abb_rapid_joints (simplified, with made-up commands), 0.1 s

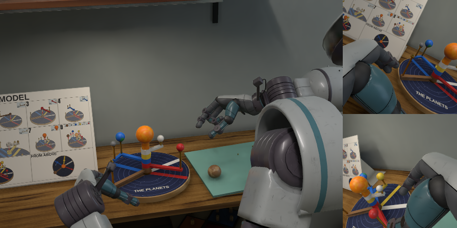R joints 115 31 -87 124 41 -44 113, 593 227 173, -20 76 -62, 97 26 1, 34, tips 22 21 153, 22 95 154, 9 54 93. L joints 5 24 65 132 82 -74 33, 418 533 103, 48 -63 -61, -82 -57 -5, 119, tips 21 14 152, 30 -130 154, 6 -130 155. Torso joints 336. Base. Camera -573 572 757, 90 -18 -40, -20 -98 -2
T_ROB_R: MoveAbsJ [114.9,30.9,-87.3,124.0,41.3,-44.1,113.2], v10, fine, tool0;
T_ROB_R: g_MoveTo 33.7;
T_ROB_R: Set_thumb [21.8,20.6,153.1];
T_ROB_R: Set_index [21.6,95.2,154.5];
T_ROB_R: Set_middle [8.7,54.1,93.2];
T_ROB_L: MoveAbsJ [4.9,23.8,64.7,131.7,82.3,-74.1,33.1], v10, fine, tool0;
T_ROB_L: g_MoveTo 119.0;
T_ROB_L: Set_thumb [21.4,13.7,151.9];
T_ROB_L: Set_index [29.9,-129.6,153.6];
T_ROB_L: Set_middle [5.8,-130.1,154.5];
Set_torso [335.9];
Set_base [0.0,0.0,0.0];

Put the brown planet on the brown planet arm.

T_ROB_R: MoveAbsJ [107.6,35.2,-86.9,128.8,31.1,-46.5,119.0], v400, fine, tool0;
T_ROB_R: Set_thumb [22.0,21.2,153.0];
T_ROB_R: Set_index [20.8,95.6,154.7];
T_ROB_R: Set_middle [8.7,54.0,93.3];
T_ROB_L: MoveAbsJ [4.9,23.8,64.7,131.7,82.2,-74.1,33.2], v10, fine, tool0;
T_ROB_L: Set_thumb [21.3,13.5,151.9];
T_ROB_L: Set_middle [5.8,-130.3,154.5];
